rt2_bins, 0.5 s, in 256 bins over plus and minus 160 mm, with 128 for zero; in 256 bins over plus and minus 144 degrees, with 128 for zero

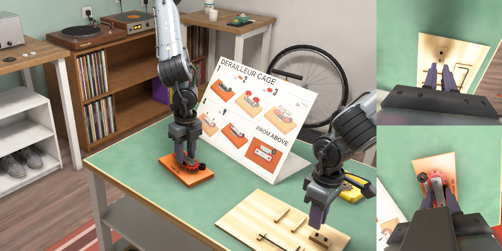R 344 -9 894, 0 0 -100, 100 10 0, 34. L 218 409 906, 0 -1 -100, 96 27 0, 16. Base. Camera 830 819 1539, -45 -75 -49, -86 51 0

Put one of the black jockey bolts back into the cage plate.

0 129 119 143 128 128 128 200 127 131 117 128 128 128 211 128 128 128
